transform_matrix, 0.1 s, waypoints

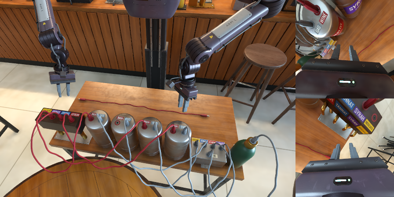R 490 -400 205, 40 -11 -91, 60 -72 35, 28. L 482 214 214, 30 1 -95, -80 -54 -25, 28. Base. Camera 966 160 859, -61 -14 -78, -19 98 -3
right matrix: 0.692 0.600 0.401 0.490 0.687 -0.718 -0.111 -0.400 0.221 0.353 -0.909 0.205; gripper: 0.028
left matrix: 0.518 -0.801 0.299 0.482 -0.841 -0.542 0.006 0.214 0.157 -0.254 -0.954 0.214; gripper: 0.028
base: 0.000 0.000 0.000

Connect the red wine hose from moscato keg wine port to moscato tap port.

right matrix: 0.616 0.733 0.288 0.467 0.787 -0.587 -0.188 -0.402 0.031 0.342 -0.939 0.185
left matrix: 0.437 -0.875 0.207 0.459 -0.899 -0.420 0.122 0.245 -0.020 -0.240 -0.971 0.193
base: 0.000 0.000 -0.001
